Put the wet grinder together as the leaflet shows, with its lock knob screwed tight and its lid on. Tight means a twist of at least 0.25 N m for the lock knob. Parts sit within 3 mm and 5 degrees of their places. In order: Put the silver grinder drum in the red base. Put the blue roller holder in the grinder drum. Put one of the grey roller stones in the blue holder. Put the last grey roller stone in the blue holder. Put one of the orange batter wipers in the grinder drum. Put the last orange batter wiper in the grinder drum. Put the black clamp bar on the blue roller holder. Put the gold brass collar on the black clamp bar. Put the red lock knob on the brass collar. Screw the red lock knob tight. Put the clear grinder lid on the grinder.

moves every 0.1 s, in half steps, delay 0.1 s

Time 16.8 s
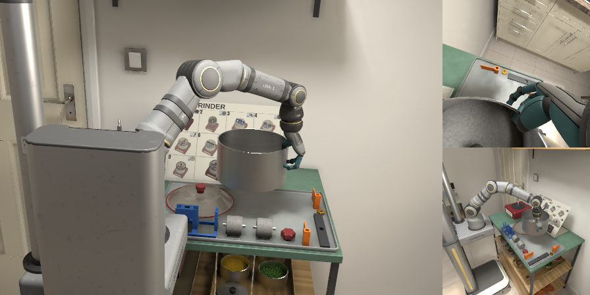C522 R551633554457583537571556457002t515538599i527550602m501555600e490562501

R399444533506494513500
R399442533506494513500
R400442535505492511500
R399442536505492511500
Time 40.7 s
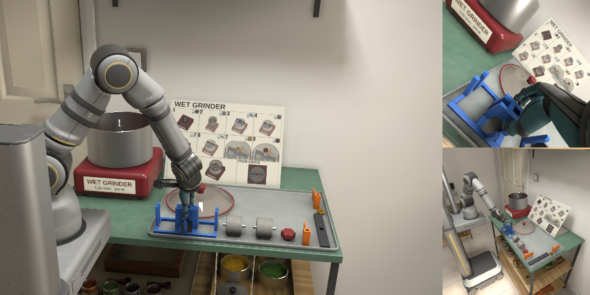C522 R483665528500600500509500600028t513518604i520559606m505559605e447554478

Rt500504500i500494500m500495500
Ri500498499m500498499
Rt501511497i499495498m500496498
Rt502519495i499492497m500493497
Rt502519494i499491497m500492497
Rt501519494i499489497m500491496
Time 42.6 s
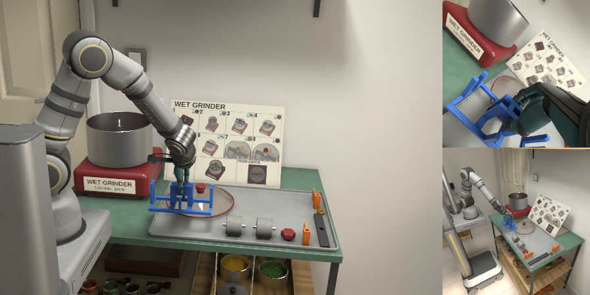C522 R477647535500600500509500600023t512521604i520556605m505556605e432546478

R440382571
R440382571
R438382572
R438384572
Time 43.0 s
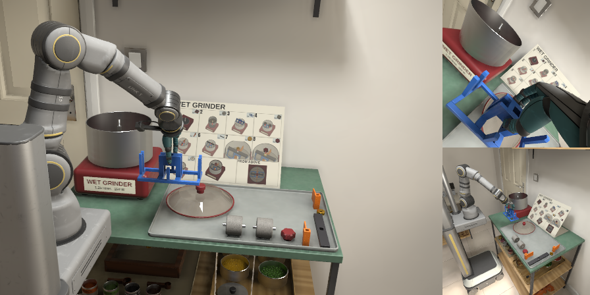C522 R468629546501600500509500600023t513521604i520556605m505556605e418542475

R438388575
R430400582
R425414591
R416432600
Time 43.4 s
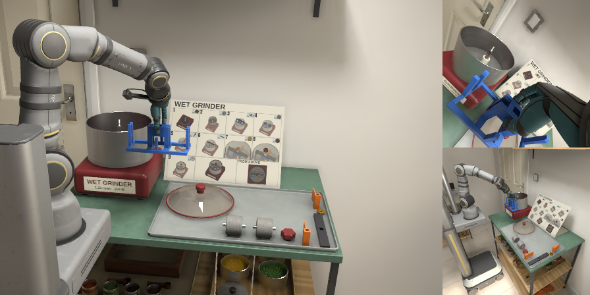C522 R458611557501600499509501600023t513521604i520556605m505556605e412541473

R410446606
R407460611
R405470612
R404476615
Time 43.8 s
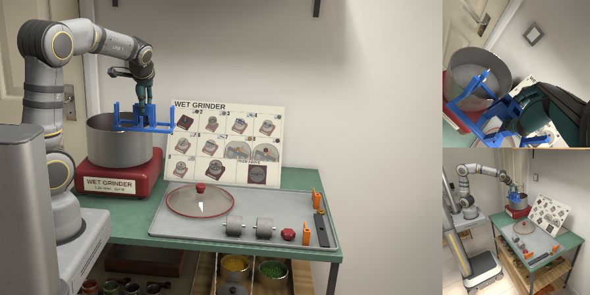C522 R445602573500600499509501600023t513521604i520556605m505556605e414542477

R405478612
R407482608
R416492600
R434512580
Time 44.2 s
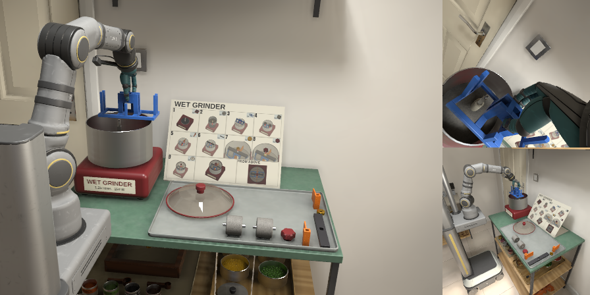C522 R430598591500600499509501600023t513521604i520556605m505556605e419545488

R451532559e509526552
R471542535
R484540516
R496528505
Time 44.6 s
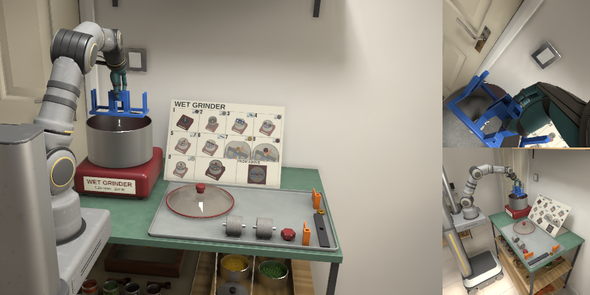C522 R420602602500600499509501600023t513521604i520556605m505556605e420549498

hold
hold
Rt501519495
hold
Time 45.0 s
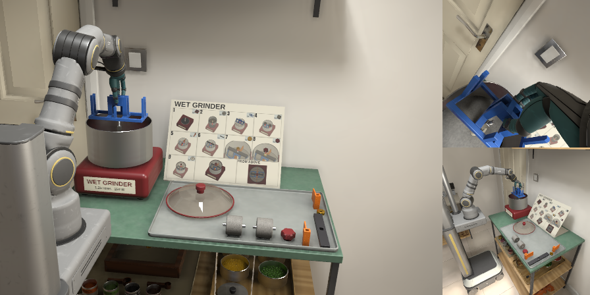C522 R420605603500600500509500600023t513521604i520556605m505556605e421550499

hold
hold
hold
hold
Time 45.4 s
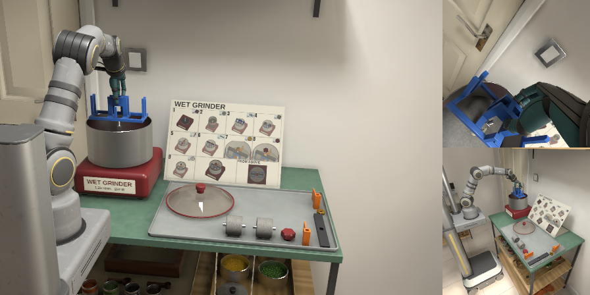C522 R420605603500600500509500600023t513520604i520556605m505556605e421550499

R500504500501500502500
R502512499
R502526499
R502538499
R500548500
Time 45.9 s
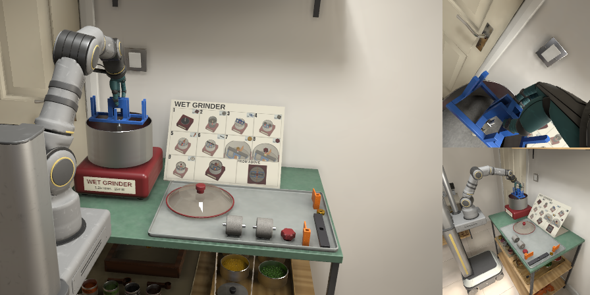C522 R420609603500600500509500600023t513520604i520556605m505556605e421550499

R500554500
R500556500
R502554499
R502546499
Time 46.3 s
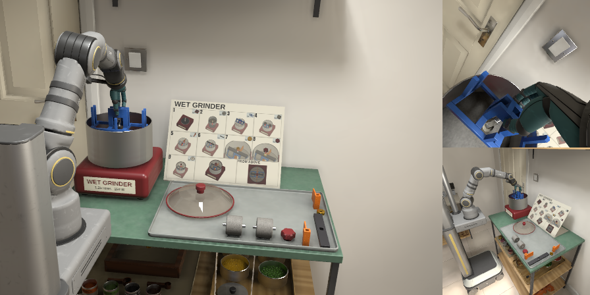C522 R420616603500600500509500600023t513520604i520556605m505556605e421551500

R502536499
R502522499
R500512500
hold
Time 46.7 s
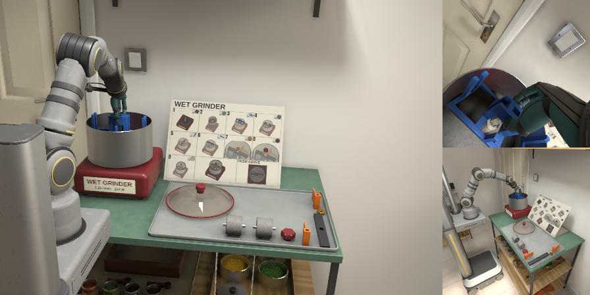C522 R420622603500600500509500600023t513520604i520556605m505556605e422551501

hold
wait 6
R503502501
R503504501
R503510501
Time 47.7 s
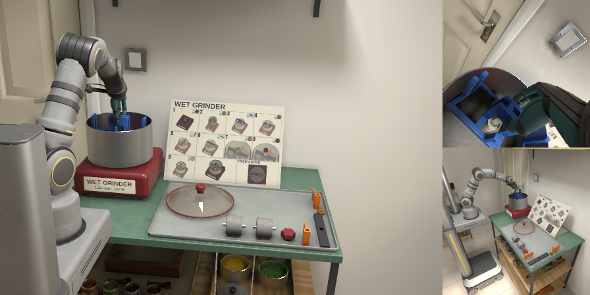C522 R420623603500600500509500600023t513520604i520556605m505556605e422552502

R502512499
R500514500
R500514500
R500514500
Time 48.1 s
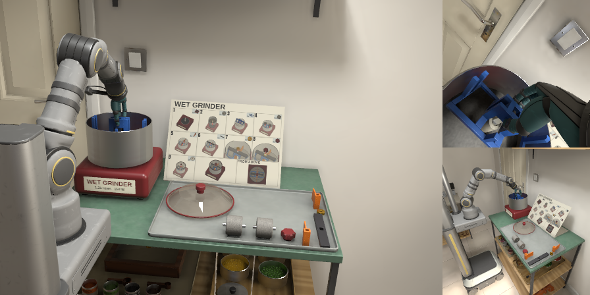C522 R420624603500600500509500600023t513520604i520556605m505556605e422552502

R502514499
R502514499
R502514499
R500514500
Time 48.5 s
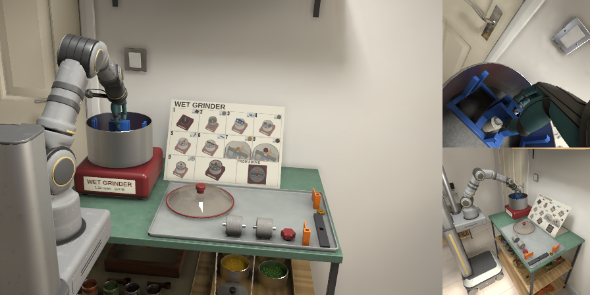C522 R420627603500600500509500600023t513520604i520556605m505556605e422552503

R500514500
R500514500
R500514500
R502514499
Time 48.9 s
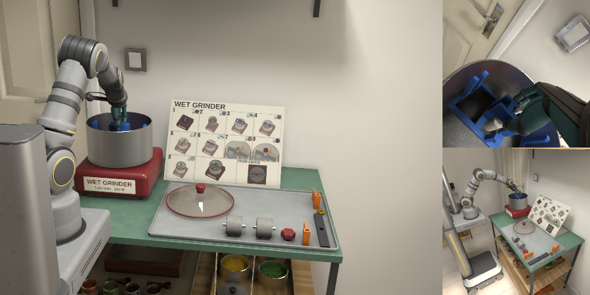C522 R420629603500600500509500600023t513520604i520556605m505556605e422553504

R503514501
R503514501
R501514502
R500514500
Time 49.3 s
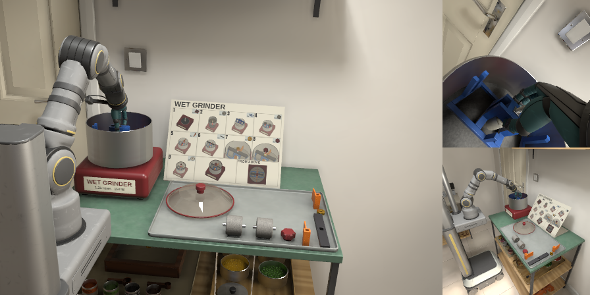C522 R420632603500600500509500600023t513520604i520556605m505556605e422553504

R500514500
R502514499
R502510499
hold
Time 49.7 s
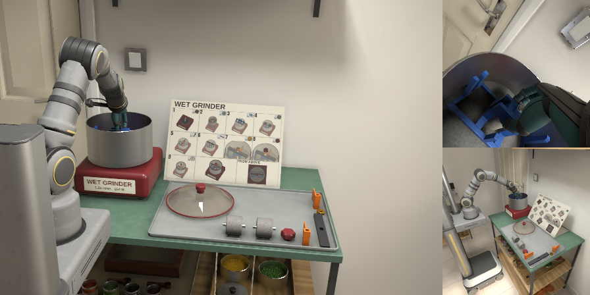C522 R420634603500600500509500600023t513520604i520556605m505556605e422554505

R501500502
R500498500
hold
hold
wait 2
